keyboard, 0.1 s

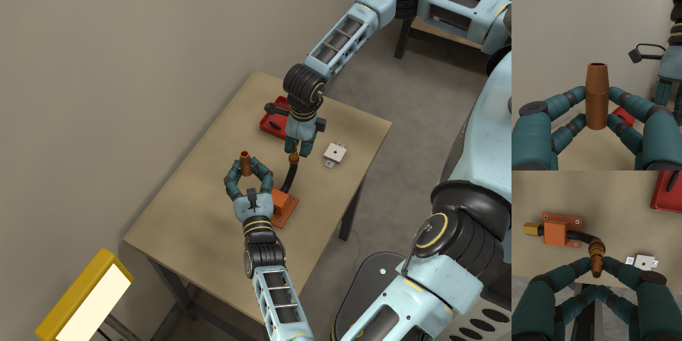R 58 921 651, -1 100 0, 38 0 92, 6, tips 18 -11 130, 19 11 130, -19 5 128, -19 -5 128. L -70 857 553, -16 0 99, 99 0 16, 19, tips 18 18 130, 19 -17 130, -19 -18 130, -19 18 130. Base. Camera 1904, -5 84 54, 100 6 0

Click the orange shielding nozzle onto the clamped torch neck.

R> a4 s3 e12 x6 L> x15
